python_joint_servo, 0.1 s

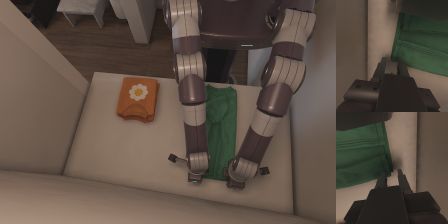R joints -13 73 20 34 -3 45 -76, 626 -70 44, 14 0 -99, 99 0 14, 33. L joints -12 84 -8 56 -2 41 -76, 626 71 46, 14 0 -99, -99 0 -14, 34. Torso joints 772. Base. Camera 677 -88 916, -32 -14 -94, -15 98 -9
right.servo_j([-0.221, 1.271, 0.345, 0.597, -0.046, 0.789, -1.321])
right.gripper.move(0.033)
left.servo_j([-0.216, 1.462, -0.146, 0.972, -0.040, 0.719, -1.324])
left.gripper.move(0.034)
torso.move(0.772)
base.move(0.000, 0.000, 0.000)

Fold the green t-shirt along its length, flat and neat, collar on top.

right.servo_j([-0.221, 1.288, 0.347, 0.590, -0.050, 0.766, -1.317])
left.servo_j([-0.222, 1.476, -0.141, 0.965, -0.052, 0.691, -1.309])
